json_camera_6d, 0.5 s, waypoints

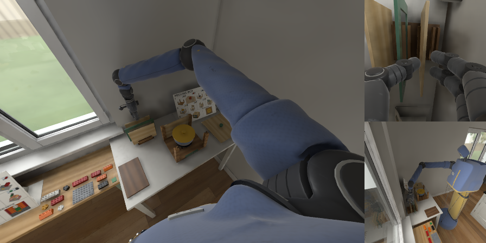R -366 -35 989, -7 60 80, -52 -70 48, 16, tips 0 -20 177, 15 18 178, -15 18 179. Base. Head -23 47. Camera 913, 0 -68 -74
{"arm": {"position": [-0.366, -0.035, 0.989], "rotation": [-0.850, 0.383, -0.360, -0.522, -0.703, 0.484], "gripper": 0.016, "thumb": [0.000, -0.020, 0.177], "index": [0.015, 0.018, 0.178], "middle": [-0.015, 0.018, 0.179]}, "base": [0.000, 0.000, 0.000], "head": [-0.406, 0.822]}

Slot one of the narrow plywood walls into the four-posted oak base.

{"arm": {"position": [-0.366, -0.015, 1.013], "rotation": [-0.855, 0.377, -0.356, -0.514, -0.706, 0.488], "gripper": 0.016, "thumb": [0.000, -0.020, 0.177], "index": [0.015, 0.018, 0.178], "middle": [-0.015, 0.019, 0.179]}, "base": [0.000, 0.000, 0.000], "head": [-0.403, 0.820]}
